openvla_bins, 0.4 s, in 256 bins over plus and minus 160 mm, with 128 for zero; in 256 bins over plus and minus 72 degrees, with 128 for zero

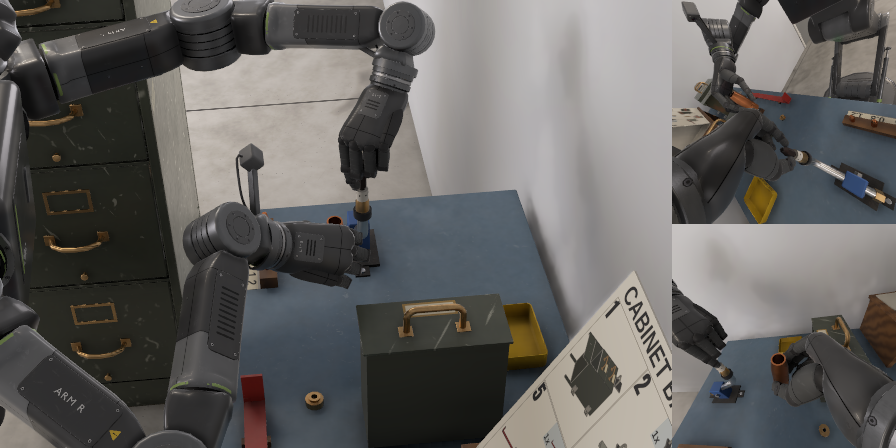R -2 28 1477, 14 9 99, 98 9 -15, 20, tips 15 29 124, 21 64 126, 4 64 125, -12 59 122, -28 61 110. L 37 -71 1621, 3 78 62, 53 -54 66, 8, tips 14 -30 125, 15 -63 126, 6 -43 74, -10 -40 66, -21 -39 59. Base. Camera 1185, -3 -77 -63

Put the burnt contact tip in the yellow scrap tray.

128 128 128 128 128 128 13 128 128 128 128 128 128 128 128 128 128 128 128 128 128 128 129 128 128 128 125 126 0 129 123 128 129 134 128 128 128 128 128 128 128 128 128 128 128 128 128
